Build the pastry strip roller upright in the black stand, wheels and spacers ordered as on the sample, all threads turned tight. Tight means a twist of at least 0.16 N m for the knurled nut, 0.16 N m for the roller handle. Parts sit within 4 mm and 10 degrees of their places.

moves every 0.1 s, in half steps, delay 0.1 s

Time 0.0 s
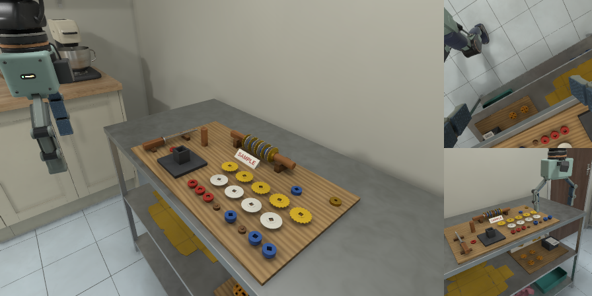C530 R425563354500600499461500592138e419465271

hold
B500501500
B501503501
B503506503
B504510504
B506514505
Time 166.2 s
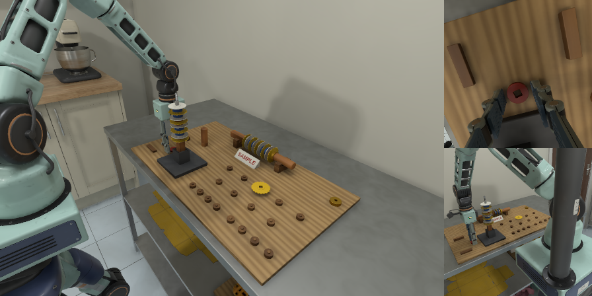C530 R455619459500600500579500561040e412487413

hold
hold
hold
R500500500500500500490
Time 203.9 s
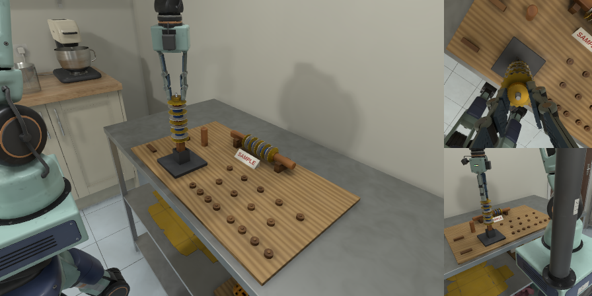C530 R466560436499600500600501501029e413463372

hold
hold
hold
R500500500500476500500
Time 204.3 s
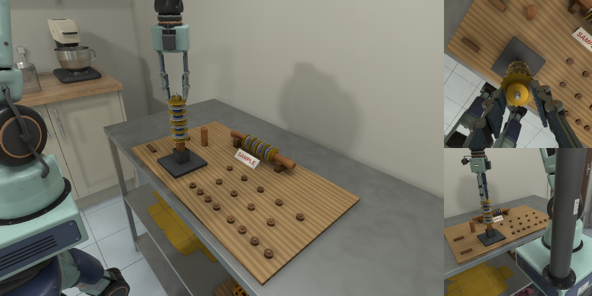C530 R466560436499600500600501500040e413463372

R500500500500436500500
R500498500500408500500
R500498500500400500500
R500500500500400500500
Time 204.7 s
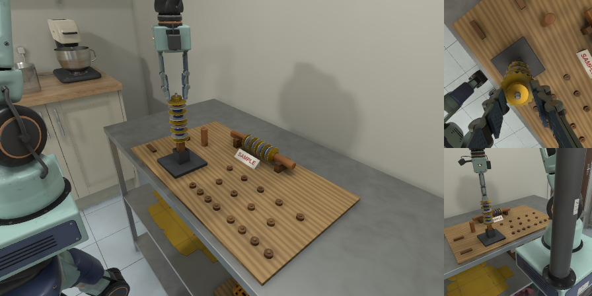C530 R466560436499600500591501541040e413463371

R500502500500398500500
R500500500500398500500
R500500500500400500500
R500500500500398500500
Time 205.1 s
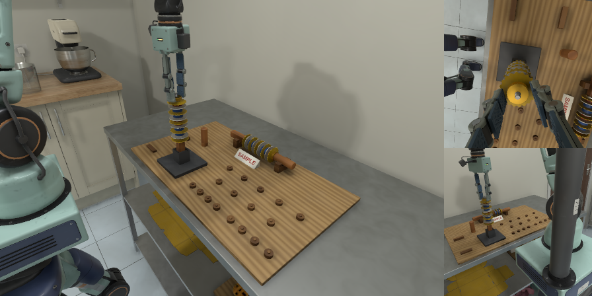C530 R466560436499600499538501593040e414463371

R500500500500396500500
R501500498500400500500
R501500498500398500500
R500500500500398500500
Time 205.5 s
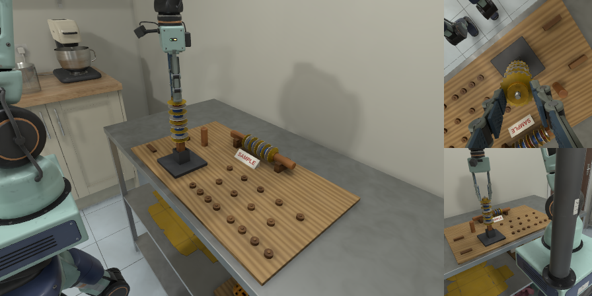C530 R466560436499600499463500593040e415463370

R500500500500400500500
R500500500500400500500
R500500500500398500500
R500500500500400500500
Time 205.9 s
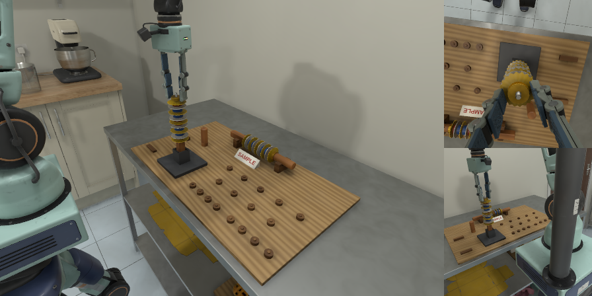C530 R466560436499600500408500540040e416463369

R500500500500398500500
R500500500500398500500
R500500500500398500500
R500500500500398500500
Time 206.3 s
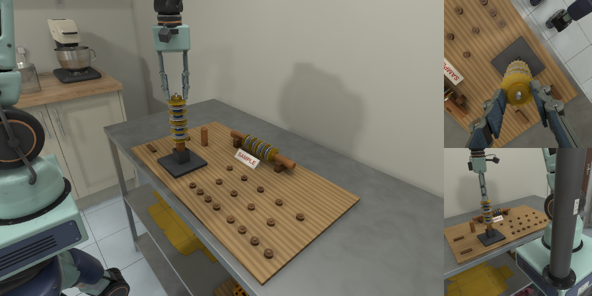C530 R466560436499600500406499465040e417463368

R500500500500400500500
R500500500500400500500
R500500500500398500500
R500500500500400500500
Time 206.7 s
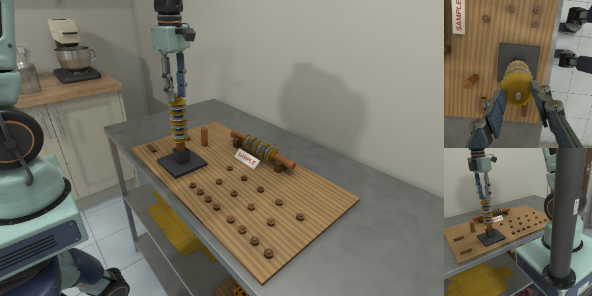C530 R466560436499600500457499410040e418463368

R500500500500400500500
R500500500500422500500
R500500500500464500500
R500500500500490500500
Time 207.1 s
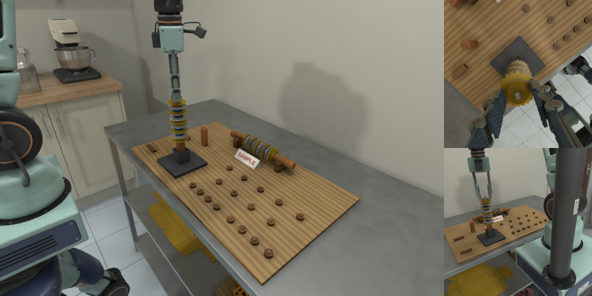C530 R466560436499600500525500403040e419463367

hold
R500500500500500500485
hold
hold
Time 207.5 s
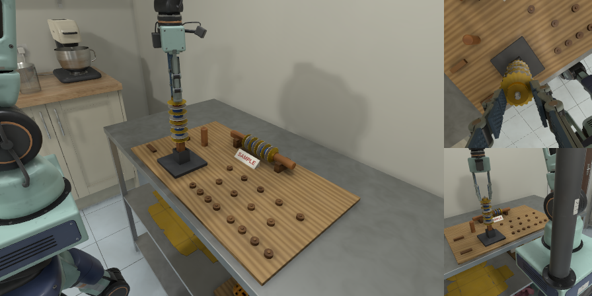C530 R466560436499600500530500405038e419463367

hold
hold
R500500500500502500492
R500502500500510500500
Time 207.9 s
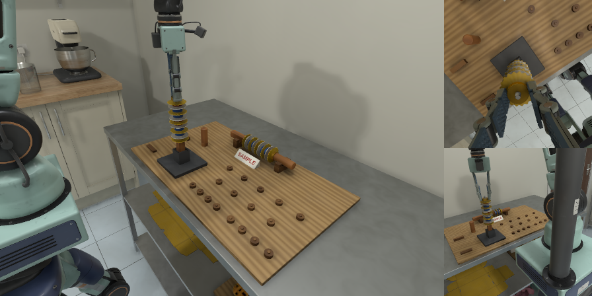C530 R466560436499600500530500405031e419463367

R500502500500522500500
R500502500500548500500
R500502500500582500500
R500502500500600500500
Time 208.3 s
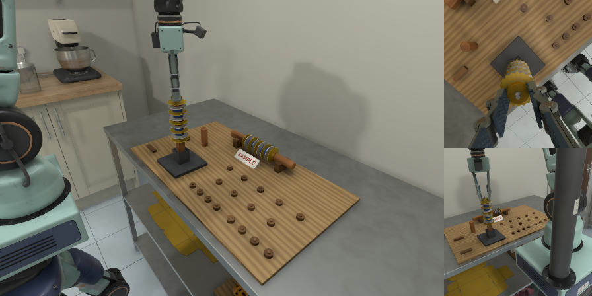C530 R466560436499600500503500400031e418463368

R500502500500606500500
R500502500500608500500
R500502500500610500500
R500502500500606500500
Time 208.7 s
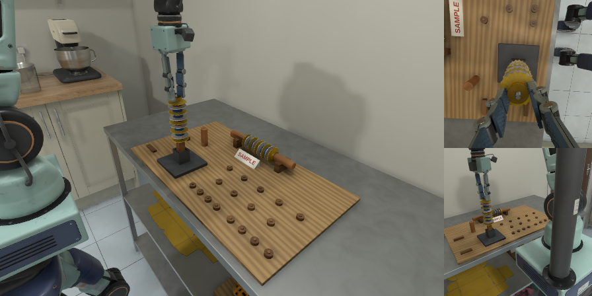C530 R466560436499600500430499429031e418463368

R500502500500608500500
R500502500500608500500
R500502500500606500500e491500507
R500502500500606500500
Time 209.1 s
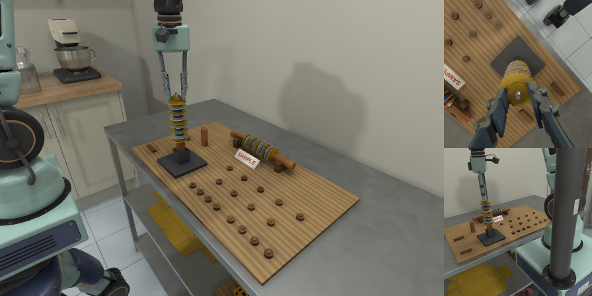C530 R466560436499600500400499493031e417463368

R500502500500606500500
R502502501500610500500
R500502500500606500500
R500502500500608500500
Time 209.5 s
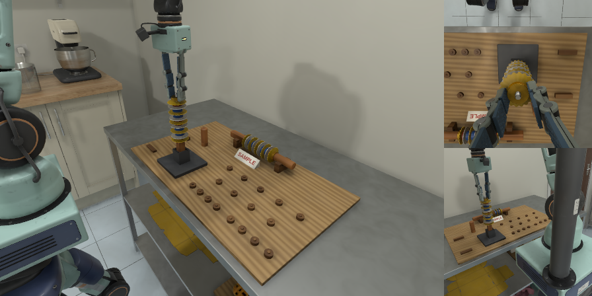C530 R466560436499600500426500567031e416463369

R500502500500608500500
R500502500500608500500
R500502500500608500500
R500502500500606500500
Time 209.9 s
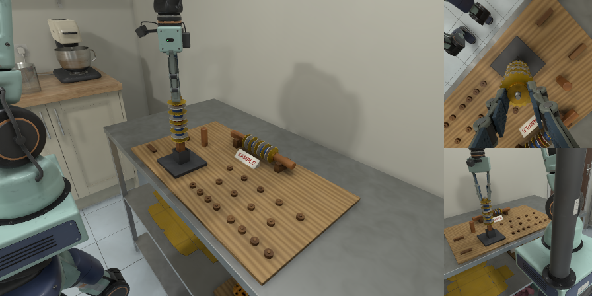C530 R466560436499600500509500600031e415463370

R500502500500606500500
R500502500500608500500
R500502500500608500500
R500502500500608500500
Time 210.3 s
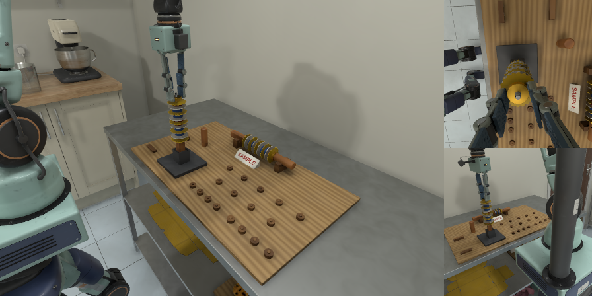C530 R466560436500600500578500562031e414463371

R500502500500608500500
R500502500500584500500
R500500500500538500500
hold
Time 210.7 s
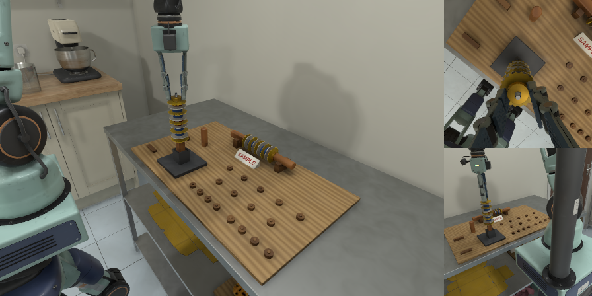C530 R466560436500600500600500503031e413463371

R500500500500502500500
hold
hold
R500500500500500500510
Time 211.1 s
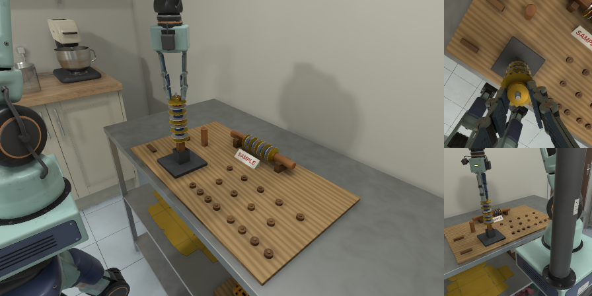C530 R466560436500600500600500498031e413463371

R500500500500500500509
hold
hold
R500500500500476500500
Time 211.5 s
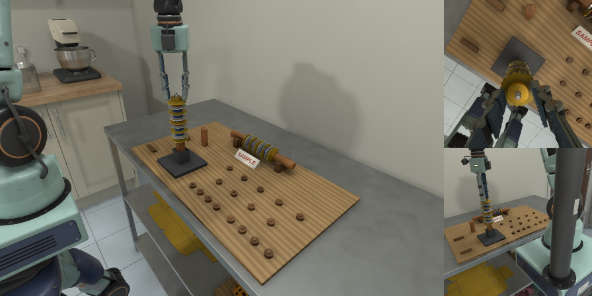C530 R466560436500600500600500498040e413463371

R500500500500434500500
R500500500500408500500
R500500500500398500500
R500500500500398500500
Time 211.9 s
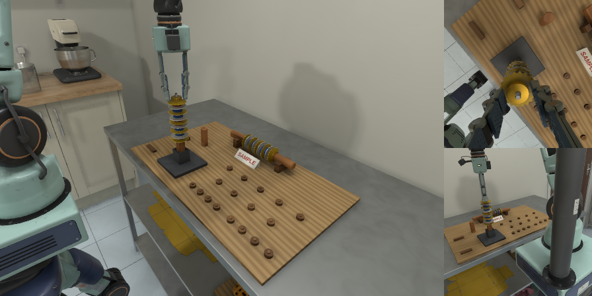C530 R466560436500600500588500547040e414463370

R502500501500396500500
R502500501500396500500
R500500500500398500500
R500500500500398500500
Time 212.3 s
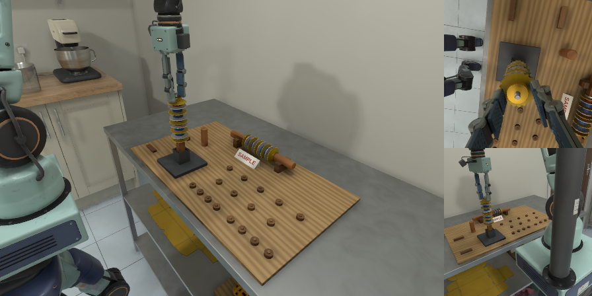C530 R466560436500600500529500596040e415463370

R500500500500398500500
R500500500500400500500
R500500500500396500500
R500500500500398500500
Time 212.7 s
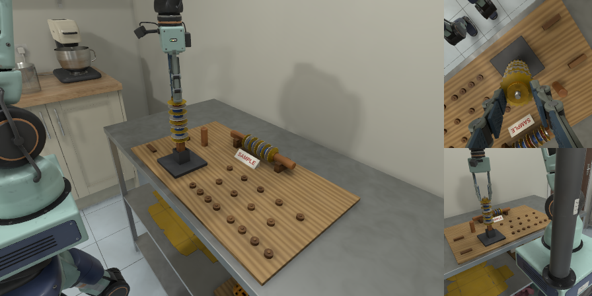C530 R466560436499600500454500589040e416463369

R500502500498396499500
R500502500498398499500
R500500500500396500500
R500500500500398500500
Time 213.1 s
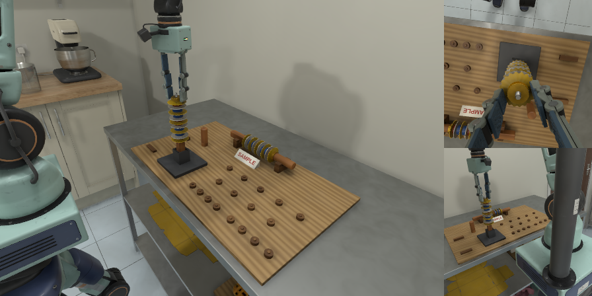C530 R466560436499600500405500531040e417463369

R500500500500398500500
R500500500500398500500
R500500500500398500500e497500501
R500500500500396500500
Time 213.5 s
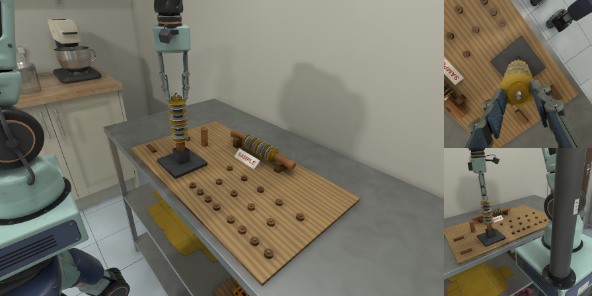C530 R466560436499600500410499455040e417463368

R498500499500398500500
R501500498500396500500
R500500500500400500500
R499500502500396500500
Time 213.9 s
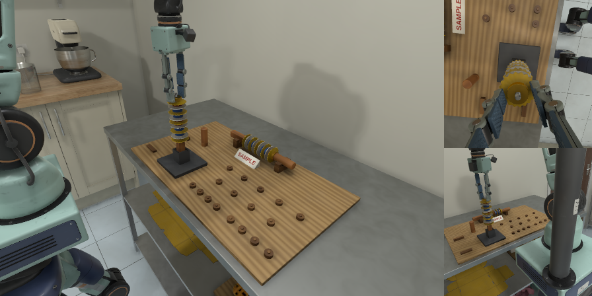C530 R466560436499600500468500405040e418463368

R500500500500398500500
R500500500500420500500
R500500500500462500500
hold
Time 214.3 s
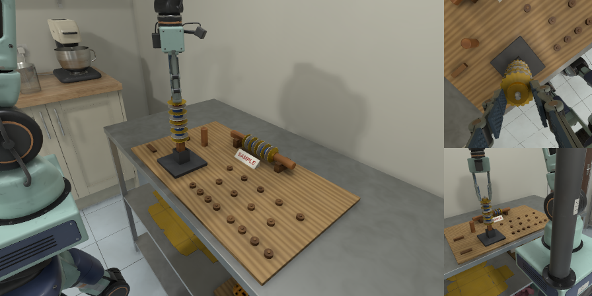C530 R466560436499600500531500405040e418463368

hold
R501500498500500500485
hold
hold
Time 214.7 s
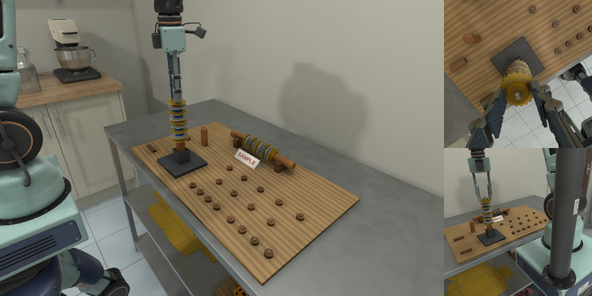C530 R466560436499600500532500405032e418463368

hold
hold
hold
R502500501500508500493
R502502501500524500504
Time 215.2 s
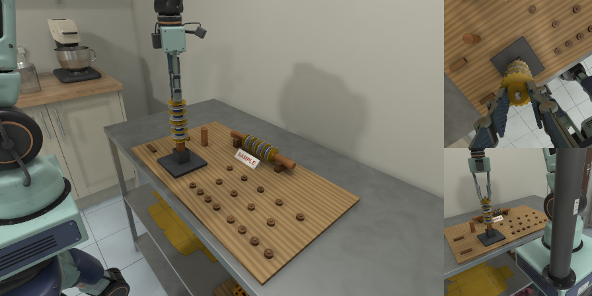C530 R466560436499600500531500405030e419463368

R500502500501550498500
R500502500501580498500
R500502500500600500500
R500502500499606502500
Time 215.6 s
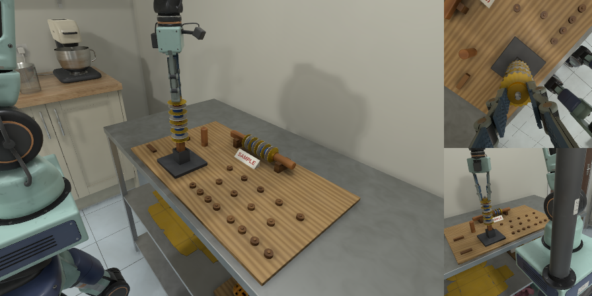C530 R466560436500600500486500401030e418463368

R500500500500608500500
R499500502500608500504
R500500500500608500500
R500500500500606500500
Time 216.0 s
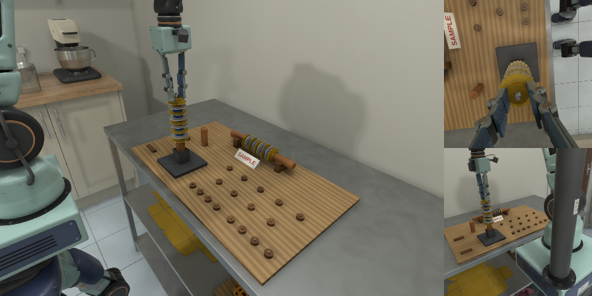C530 R466560436500600500424499435029e417463368

R500500500500608500500
R500500500500608500500
R500500500500610500500
R500500500500606500500
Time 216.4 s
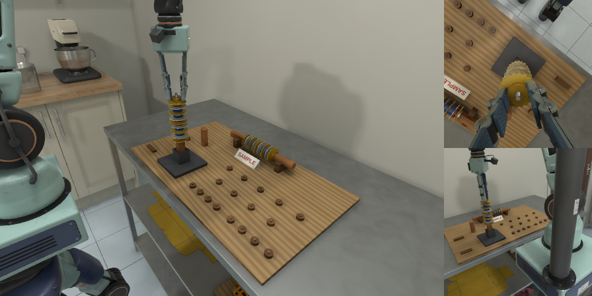C530 R466560436499600499402499520029e417463369

R500500500500608500500
R500500500500608500500
R500500500501610498500
R500500500501610498500
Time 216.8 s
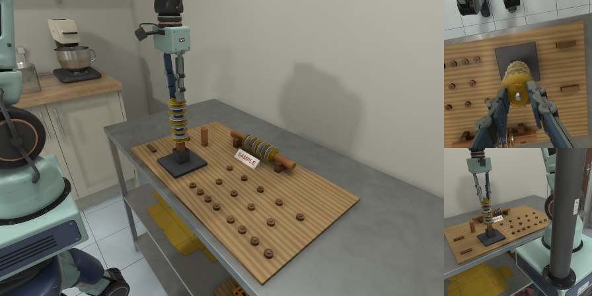C530 R466561436499600499439500579029e416463370

R502500501500608500500
R502500501500608500500e491500507
R500500500500608500500
R500500500501608498500
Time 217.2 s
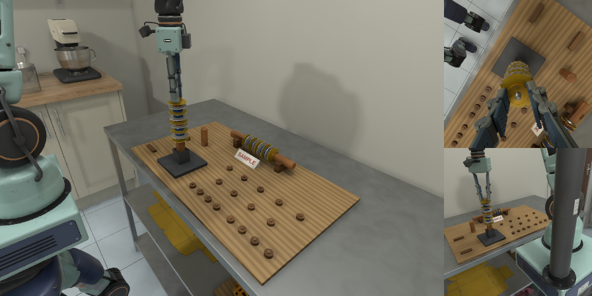C530 R466561436499600499516501599029e415463371

R500500500500606500500
R500500500500606500500
R500500500500606500500
R500500500500608500500
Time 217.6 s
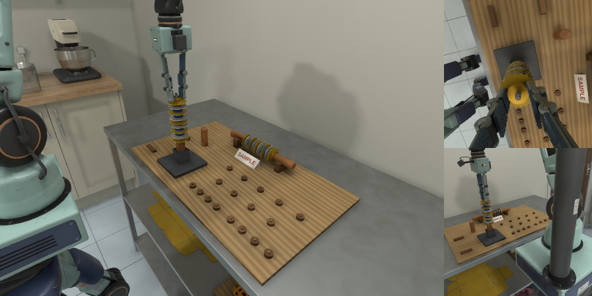C530 R466561436499600500583501556029e414463371

R500500500500586500500
R500500500500542500500
hold
hold
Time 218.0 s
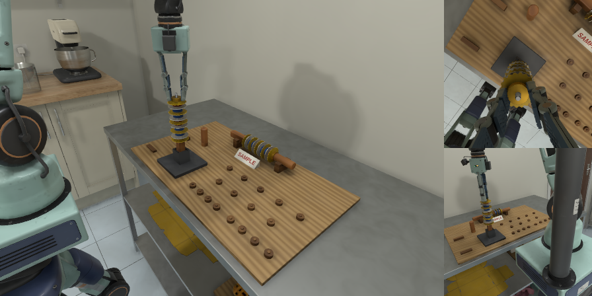C530 R466561436499600500600501501029e413463372

R500500500500500500511
hold
hold
hold
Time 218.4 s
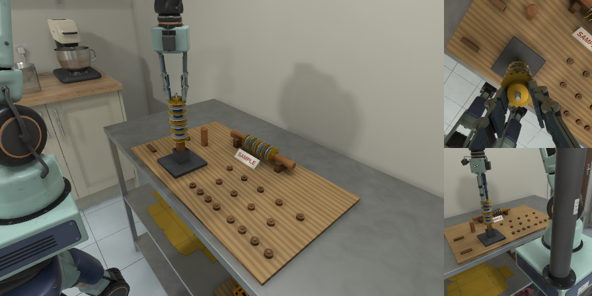C530 R466561436499600500600501500039e413463372

R500500500500492500500
R500500500500454500500
R500500500500414500500
R500498500500396500500
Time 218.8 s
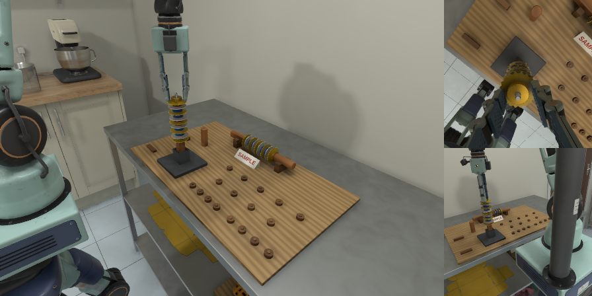C530 R466561436499600500599501515040e413463372

R500498500500392500500
R500500500500392500500
R500500500500392500500
R500500500500392500500
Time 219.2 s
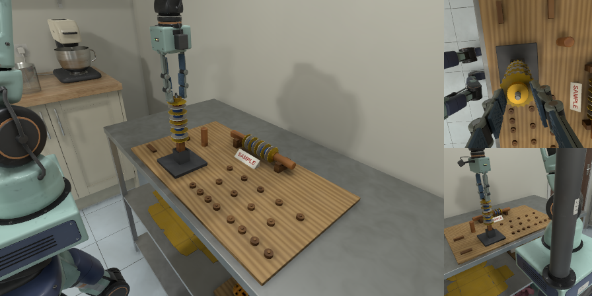C530 R466560436499600499558501582040e414463371

R500500500500390500500
R501500498500392500500
R500500500500392500500
R500500500500392500500
